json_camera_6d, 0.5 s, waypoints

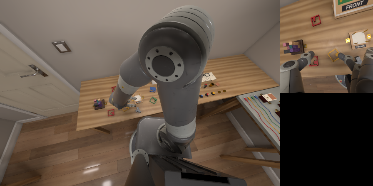R -163 66 771, -19 11 98, 98 9 18, 76, tips 0 -51 176, 30 123 159, 0 48 178, -30 122 159. Base. Camera 841, 0 -48 -87
{"arm": {"position": [-0.163, 0.066, 0.771], "rotation": [0.072, -0.989, 0.130, 0.980, 0.095, 0.177], "gripper": 0.076, "thumb": [0.000, -0.051, 0.176], "index": [0.030, 0.123, 0.159], "middle": [0.000, 0.048, 0.178], "ring": [-0.030, 0.122, 0.159]}, "base": [0.000, 0.000, 0.000]}

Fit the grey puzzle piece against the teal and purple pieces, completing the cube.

{"arm": {"position": [-0.077, 0.088, 0.770], "rotation": [0.563, -0.826, -0.024, 0.803, 0.553, -0.225], "gripper": 0.076, "thumb": [0.000, -0.051, 0.176], "index": [0.030, 0.125, 0.156], "middle": [0.000, 0.048, 0.178], "ring": [-0.030, 0.125, 0.156]}, "base": [0.000, 0.000, 0.000]}
